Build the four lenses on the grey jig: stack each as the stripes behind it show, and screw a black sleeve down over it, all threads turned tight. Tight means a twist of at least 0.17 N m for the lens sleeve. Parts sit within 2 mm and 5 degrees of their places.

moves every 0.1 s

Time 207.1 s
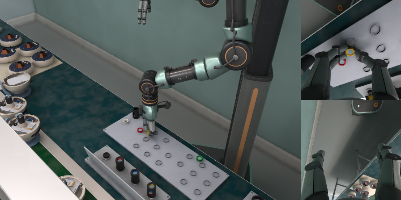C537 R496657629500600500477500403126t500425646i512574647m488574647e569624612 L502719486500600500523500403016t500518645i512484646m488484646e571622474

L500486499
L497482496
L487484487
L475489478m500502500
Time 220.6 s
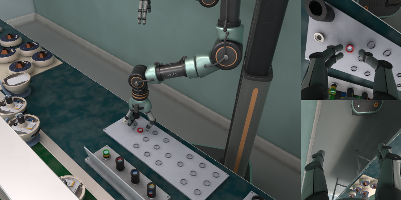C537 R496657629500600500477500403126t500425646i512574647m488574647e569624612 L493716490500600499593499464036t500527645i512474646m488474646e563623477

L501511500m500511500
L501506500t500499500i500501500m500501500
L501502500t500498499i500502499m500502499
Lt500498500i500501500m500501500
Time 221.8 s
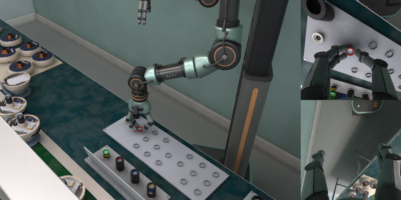C537 R495657629500600500477500403126t500425646i512574647m488574647e569624612 L492716489500600499593499464018t500518645i512483647m488483646e563623476

L477476471i500502499
L468480460t500498500m500502500
L460486452i500502499
L459493451
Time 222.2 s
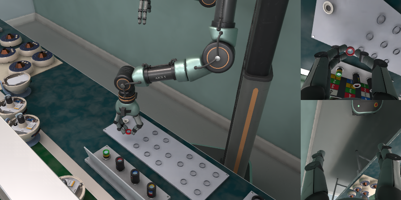C537 R496657629500600500477500403126t500425646i512574647m488574647e569624612 L480708474500600499593499464017t500518645i512483646m488484646e553620465

L460498452t500497499
L463500456i500502500
L473501467
L483501478
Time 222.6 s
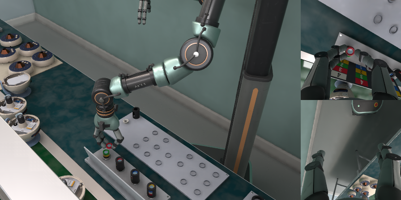C537 R495657629500600500477500403126t500425646i512574647m488574647e569624612 L464708456501600500594499465017t500518645i512483647m488484646e536615460

L494501491
L498499497
hold
hold
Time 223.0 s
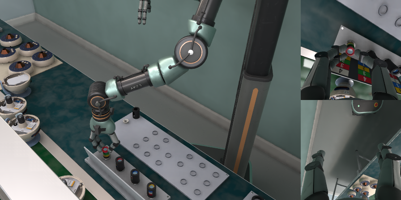C537 R496657629500600500477500403126t500425646i512574647m488574647e569624612 L462709453500600500593499464017t500518645i512483647m488484646e533614460

L501499501
hold
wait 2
L502501502
L502503502
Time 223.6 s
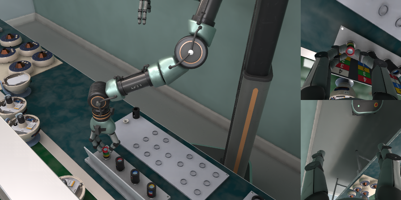C537 R496657629500600500477500403126t500425646i512574647m488574647e569624612 L463710453500600500593499464017t500518645i512483647m488484646e533615460

L502504502
L501504501
L501503501
Li500503499
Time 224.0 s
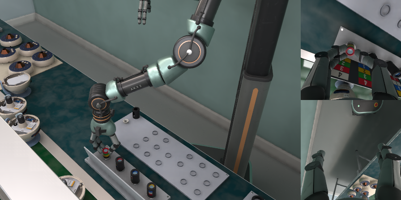C537 R495657629500600500477500403126t500425646i512574647m488574647e569624612 L463711454500600500593499464017t500517645i512483647m488484646e532615462

hold
hold
hold
hold
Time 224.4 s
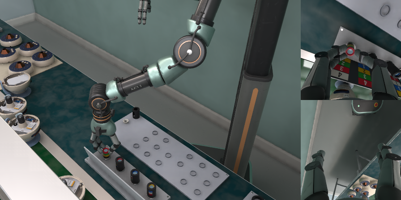C537 R496657629500600500477500403126t500425646i512574647m488574647e569624612 L463711454500600500593500464016t500517645i512483647m488484646e532615462

hold
L501499500500499500500t500498500
L501499500500498500500t500499500i500501500m500501500
Lt500501500i500499500m500499500
Lt500502500i500498500m500497500
